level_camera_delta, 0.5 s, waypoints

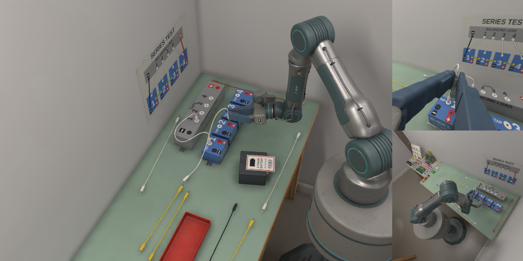R 50 1214 1158, -98 14 13, 16 19 97, 7. Camera 1447, -5 75 66, 100 7 0

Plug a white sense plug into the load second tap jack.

R472603584525527510498
